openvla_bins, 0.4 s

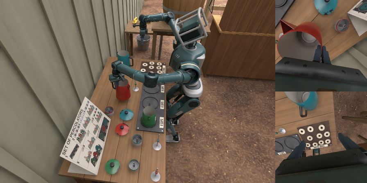R 49 -502 1602, 0 69 72, 12 -71 69, 110. L -170 -40 1327, -9 72 68, -88 26 -39, 4. Base. Camera 1103, 0 -69 -72

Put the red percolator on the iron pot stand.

128 128 128 128 128 128 255 166 120 133 128 166 169 0 128 128 128
